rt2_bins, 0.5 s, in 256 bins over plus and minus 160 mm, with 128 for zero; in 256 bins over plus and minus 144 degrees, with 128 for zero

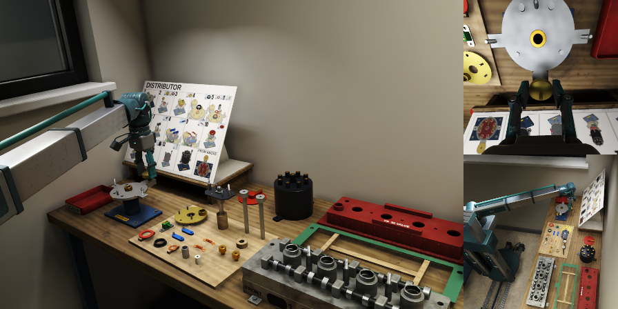R 383 -782 118, 0 0 -100, 100 0 0, 43. Base. Camera -609 -66 587, 62 -71 -34, -77 -63 -8

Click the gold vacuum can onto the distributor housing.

0 128 128 112 128 128 128 163 128 128 128
